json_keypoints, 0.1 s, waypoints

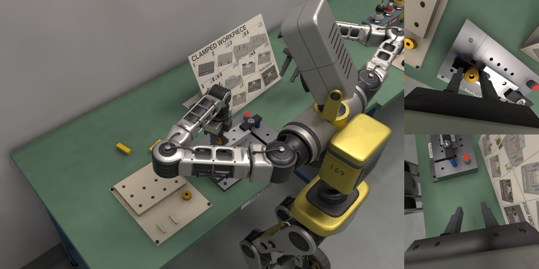R 351 -259 150, 4 50 -86, 100 -8 0, 41. L 337 151 108, 0 0 -100, 29 -96 0, 39. Base. Camera -303 875 1185, 48 -48 -74, -71 -71 1
{"right": {"points": [346.3, -319.2, 254.0, 320.5, -256.8, 150.2, 381.1, -261.4, 150.2]}, "left": {"points": [336.6, 151.1, 228.1, 345.2, 122.9, 108.0, 328.2, 179.6, 108.1]}, "base": [0.0, 0.0, 0.000]}

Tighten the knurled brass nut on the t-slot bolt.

{"right": {"points": [345.5, -319.1, 253.8, 320.6, -256.3, 150.1, 381.2, -261.6, 150.1]}, "left": {"points": [336.8, 150.9, 227.9, 361.2, 134.4, 107.8, 312.3, 167.8, 107.9]}, "base": [0.5, 0.4, 0.000]}
